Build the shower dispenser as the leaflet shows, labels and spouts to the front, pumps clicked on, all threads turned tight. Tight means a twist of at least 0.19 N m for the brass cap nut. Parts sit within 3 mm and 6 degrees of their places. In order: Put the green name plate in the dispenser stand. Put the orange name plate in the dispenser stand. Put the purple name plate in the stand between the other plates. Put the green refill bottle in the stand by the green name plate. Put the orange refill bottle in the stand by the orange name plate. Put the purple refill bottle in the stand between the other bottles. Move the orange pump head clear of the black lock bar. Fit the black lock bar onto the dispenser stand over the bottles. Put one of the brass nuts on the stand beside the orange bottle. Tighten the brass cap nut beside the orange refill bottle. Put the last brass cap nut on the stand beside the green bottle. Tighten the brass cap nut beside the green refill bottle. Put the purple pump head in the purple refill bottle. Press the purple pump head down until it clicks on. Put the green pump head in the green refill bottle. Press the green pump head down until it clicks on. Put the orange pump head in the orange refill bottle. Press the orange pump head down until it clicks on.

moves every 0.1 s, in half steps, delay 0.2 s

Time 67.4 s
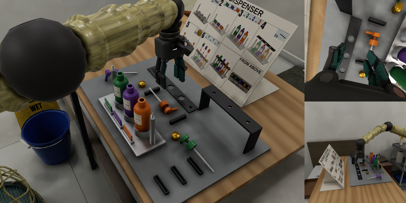C543 R516643431503600491414498449060e462556331

hold
hold
hold
R500514500501500502500
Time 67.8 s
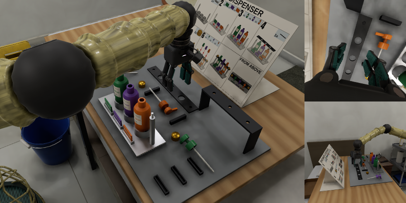C543 R519646433500600500414500449060e464562329

R500530500
R500540500
R500538500
R498528501
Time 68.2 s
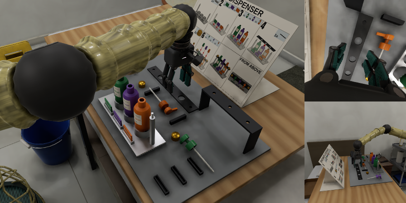C543 R520649433499600500414499449060e465563330

R498518501e503514497
R500508500
hold
hold
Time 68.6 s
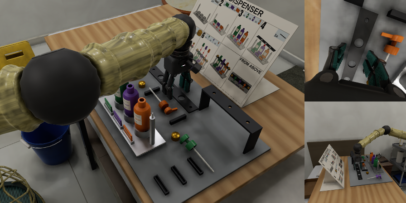C543 R519656433499600500414499449061e465566330

R498500501500500500460
R500500500500500500460
R500500500500500500460
R500500500500500500460
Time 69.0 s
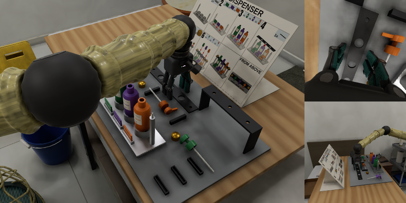C543 R519656433499600500414499449060e466567330

R498500501500500500490
R498500501500500500490
R498500501500500500490
hold
R500500500
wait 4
R500482500
R500460500
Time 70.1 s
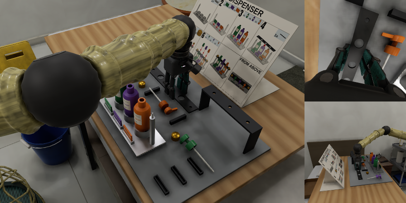C543 R519656433499600500414499449040e466567330

R497430499
R492412494e488460483
R477408474e486454458
R459418452e482448434
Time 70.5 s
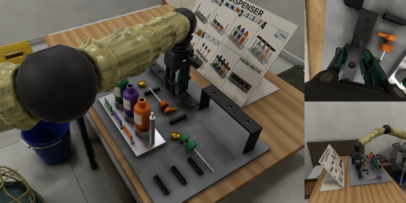C543 R519649432499600500414499449040e464562329

R446428438e477448419
R439438430e475452411
R438446426e472458408
R437448424e470464409
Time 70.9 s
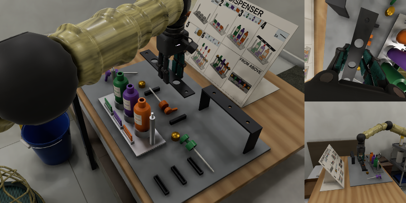C543 R512631424500600500414500449040e460551316

R434450423e467468408
R434454423e466474410
R439464430e467480418
R448480439499498503500e471488432
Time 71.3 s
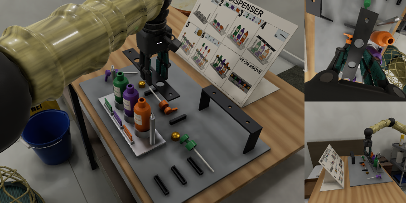C543 R498619407500600500414500449040e454543296

R466498461e484498457
R484514482e496506480
R494522496e503508495
R498518501500500500500e504508499
